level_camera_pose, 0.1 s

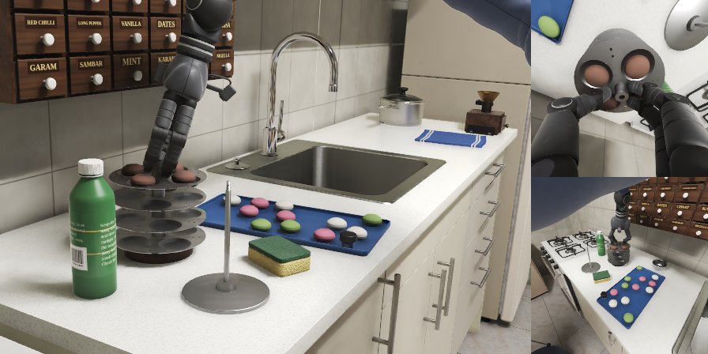R -167 237 995, -29 95 -14, 17 -9 -98, 26, tips 0 -25 176, 15 23 178, -15 23 178. Camera 1307, 1 25 97, 100 -4 0
R458559499471595486517491402026t500500500i500500500m500500500

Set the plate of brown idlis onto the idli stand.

R458559499471595486517491402018t500504500i500496500m500496500
